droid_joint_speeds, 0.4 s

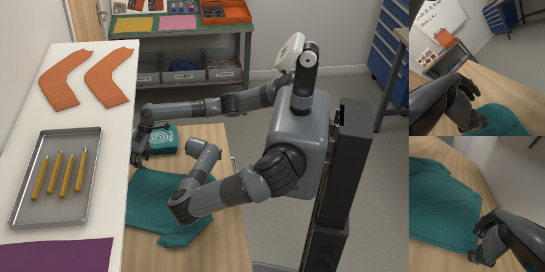R joints 47 25 -32 54 76 -69 -62, 668 -151 62, 0 -1 -100, 25 97 -1, 35, tips 17 21 124, 26 72 125, 6 72 125, -15 73 121. L joints 56 22 -85 101 51 -43 10, 394 -182 71, 0 0 -100, -8 100 0, 44, tips 17 -17 124, 26 -77 125, 6 -77 124, -15 -77 121. Torso joints 735. Base. Camera 49 1025 1273, 22 -74 -64, -96 -27 -2

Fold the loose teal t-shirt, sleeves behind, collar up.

[0.02, -0.07, -0.01, -0.16, 0.01, 0.06, -0.10, 0.63, 0.000, 0.000, 0.000, 0.000, 0.000, 0.000, 0.000, 0.000, 0.000, 0.000, 0.000, 0.000, -0.06, -0.04, -0.04, -0.09, -0.04, 0.07, -0.03, 0.54, 0.000, 0.000, 0.000, 0.000, 0.000, 0.000, 0.000, 0.000, 0.000, 0.000, 0.000, 0.000, 0.000, 0.000, 0.000, 0.000]
